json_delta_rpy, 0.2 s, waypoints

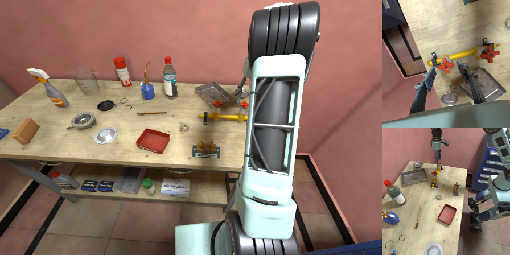R 571 -190 149, 0 0 -100, 16 99 0, 66. Camera -1 128 591, 68 -6 -73, -9 -100 0

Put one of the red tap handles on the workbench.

{"arm": {"position": {"x": -1.0, "y": 0.1, "z": -15.0}}}
